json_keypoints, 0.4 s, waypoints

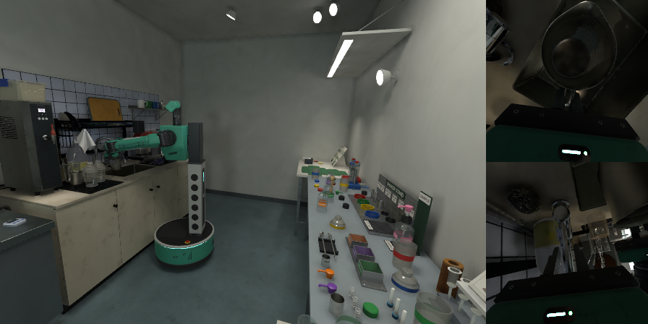R 850 -122 193, 32 75 -57, -92 39 -1, 27. L 713 -46 109, 5 -20 -98, -98 -19 -1, 8. Base. Camera -623 1944 605, 4 -98 -20, -100 -4 4
{"right": {"points": [811.2, -212.6, 262.3, 871.6, -131.4, 193.6, 828.2, -113.0, 193.3]}, "left": {"points": [706.8, -22.4, 226.7, 699.4, -49.0, 109.1, 726.7, -43.7, 109.4]}, "base": [0.0, 0.0, 0.000]}

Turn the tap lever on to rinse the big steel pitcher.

{"right": {"points": [781.9, -196.9, 262.1, 842.3, -115.7, 193.5, 798.8, -97.3, 193.2]}, "left": {"points": [706.9, -22.3, 226.6, 702.9, -48.0, 109.1, 722.5, -44.2, 109.2]}, "base": [0.0, -0.1, 0.000]}
